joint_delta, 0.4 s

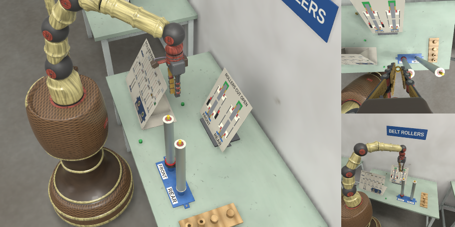R joints 16 12 15 77 1 76 -44, 612 -160 458, 1 1 -100, 48 -88 0, 15. Torso joints 167. Base. Camera 805 -1279 1539, -13 67 -73, 99 16 -3

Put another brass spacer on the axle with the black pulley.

R554516508496496478446492 B500500500
